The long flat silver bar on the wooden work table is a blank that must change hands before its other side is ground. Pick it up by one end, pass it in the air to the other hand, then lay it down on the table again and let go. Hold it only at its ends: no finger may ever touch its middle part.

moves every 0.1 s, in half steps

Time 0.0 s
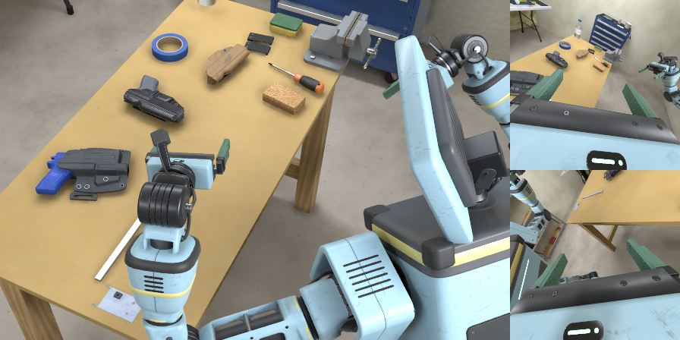C548 R599759539421546459480543588110e688782524 L484718464518530594598488485110e479772380

hold
L497506497
L489514493498502501497
L474530487493504504500
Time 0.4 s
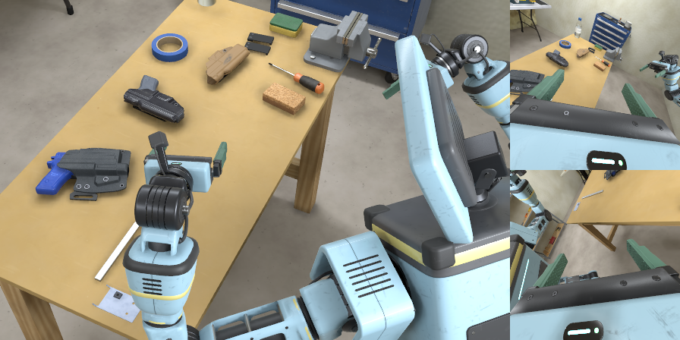C548 R599759539421546459480543588110e688782524 L483720463518531593598489484107e479773381

L460548479490504506493
L448564472488506507500
L440574468485508509492
L436580467483508508500
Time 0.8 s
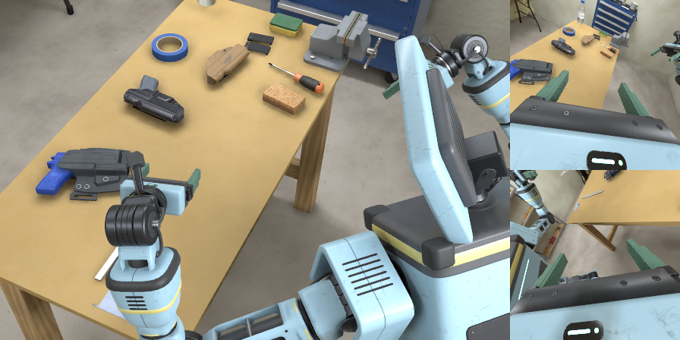C548 R599759539421546459480543588110e688782524 L471734457521540589598493480092e481780381

L437584465481508507493
L437584465483508508500
L436584467483508508492e509508482
L436586468483510508500e508496471
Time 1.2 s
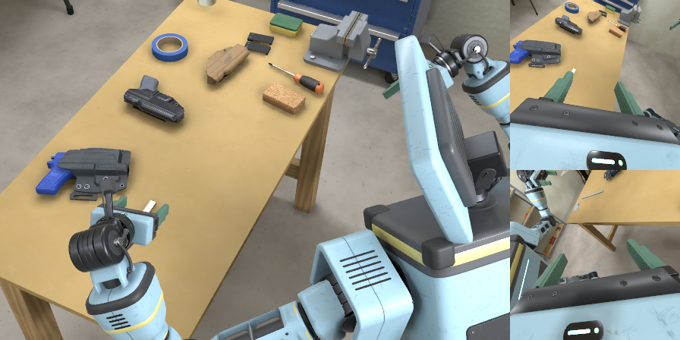C548 R599759539421546459480543588110e688782524 L457752450524552582597496474077e483785379

L438586469483510510492e507488467
L439588471483508510500e504488476
L439588473483508508493
L442590478483510508500
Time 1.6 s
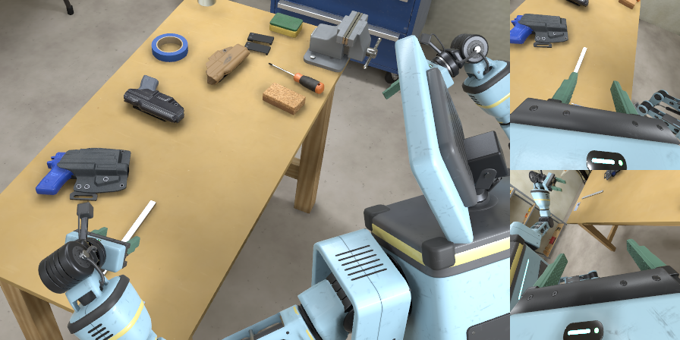C548 R599759539421546459480543588110e688782524 L443771445526562574595499468062e484783374

L443594483483510508492
L447594488483510508500
L454594494483510508500
L464586503486510507500
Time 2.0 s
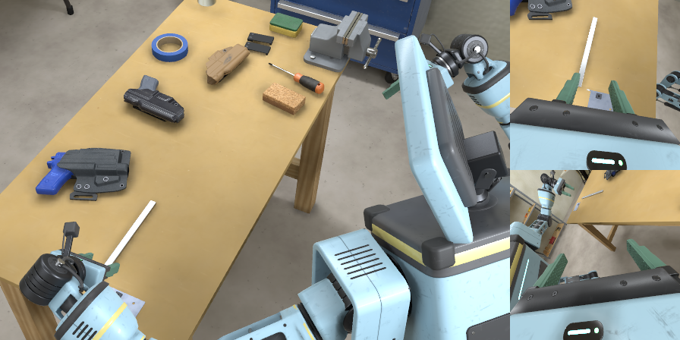C548 R599759539421546459480543588110e689782524 L433791443528572563592500460054e483779375

L475572510490508506500
L486550513
L495532511498500501497
L498516508
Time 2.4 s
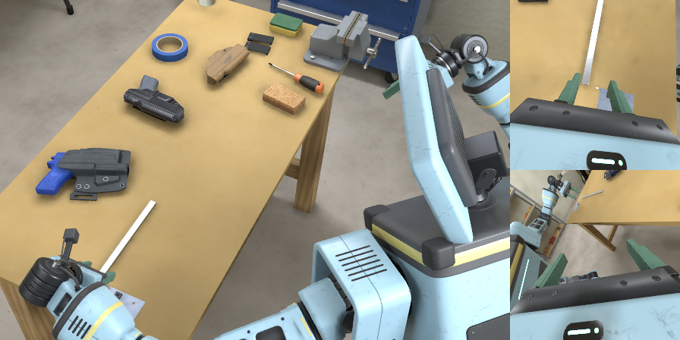C548 R599759539421546459480543588110e688782524 L430801445528575560591500458051e482777377

L499506504
hold
hold
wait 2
L497508503
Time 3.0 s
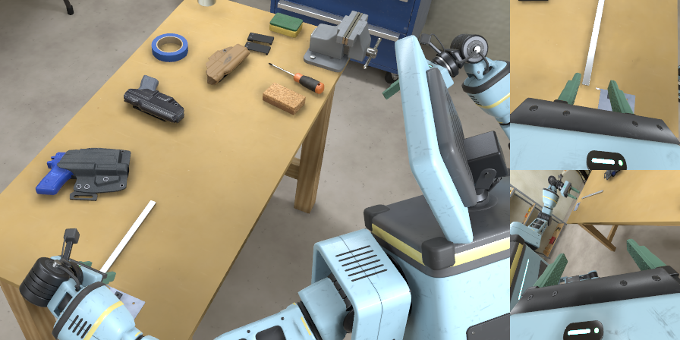C548 R599759539421546459480543588110e688782524 L430801446528575560591500458051e482777377

L495516509500500500497
L493526517
L492534521500500500495
L494534521
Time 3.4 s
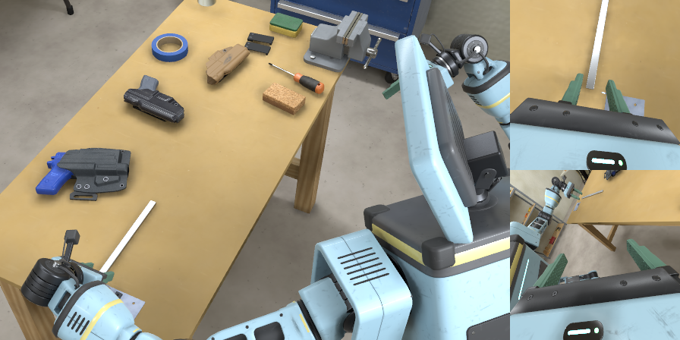C548 R599759539421546459480543588110e688782524 L429808449528575560591500458043e481777379

L499526520500500500494
L502518515
L502510509
L501506502
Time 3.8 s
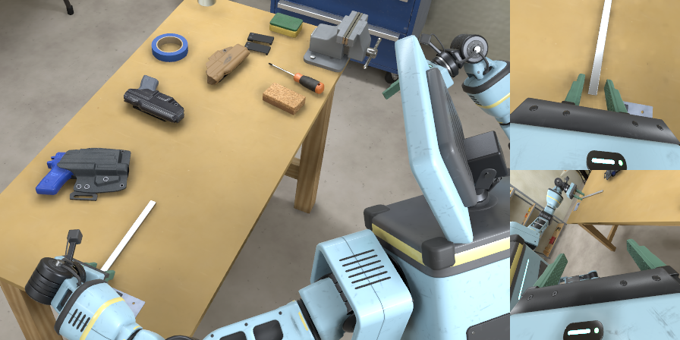C548 R599759539421546459480543588110e688782524 L429811452528575560591500458037e481778381

hold
hold
hold
L500500500500500500463
hold
